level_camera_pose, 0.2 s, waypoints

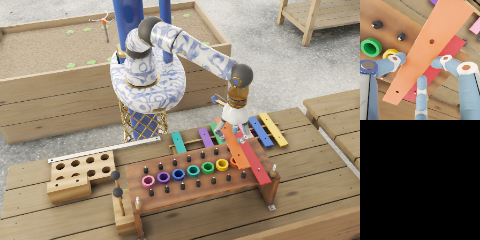R 160 795 787, -1 100 -1, 97 1 26, 41, tips 0 -33 147, 21 16 145, -20 16 145. Base. Camera 1040, -2 67 74, 100 3 0
R540699447499600499597501526041t500500500i500500500m500500500 B500500500

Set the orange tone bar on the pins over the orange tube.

R545703439499600498597501526026t500512496i495493497m504494498
